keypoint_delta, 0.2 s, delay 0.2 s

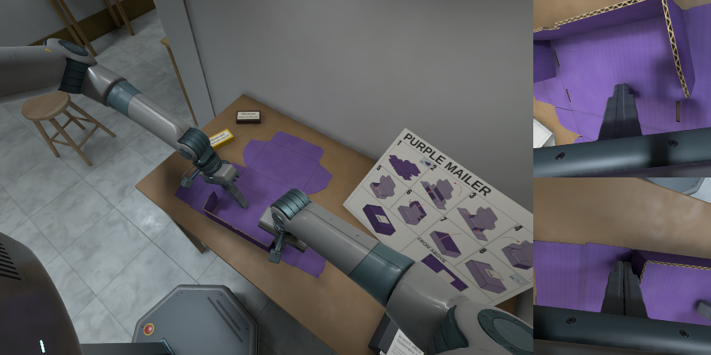R 19 734 232, -8 100 4, -86 -9 50, 0. L -97 750 376, 44 86 -26, -74 51 43, 0. Base. Camera 1568, -2 84 53, 100 3 0

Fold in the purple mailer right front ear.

R544480520511501495502502500 L503460524480509513482513512 B500500500
